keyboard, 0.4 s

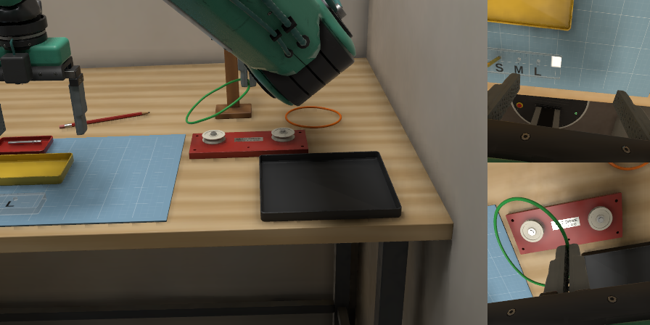R -7 352 1023, 1 100 0, 100 -1 -2, 3. L -305 349 848, 0 100 0, 100 0 -8, 110. Camera 476, -2 44 90, 100 4 0

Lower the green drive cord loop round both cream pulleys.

R> d13 f25 w1 x2
